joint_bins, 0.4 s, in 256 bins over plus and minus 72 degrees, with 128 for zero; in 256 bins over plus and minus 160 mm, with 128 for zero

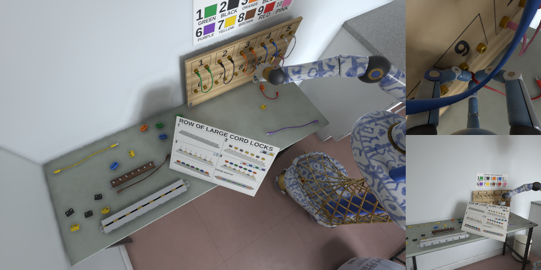R joints -41 72 26 52 -83 61 -108, 628 448 139, 72 -15 -68, -68 -40 -62, 9, tips 0 -13 132, 11 5 132, -11 6 132. Torso joints 587. Base. Camera -21 986 1016, 38 -16 -91, -29 -96 4

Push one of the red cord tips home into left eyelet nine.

127 132 129 120 130 129 123 0 128 130 126 131 127 129 125 128 130 128 128 128 128
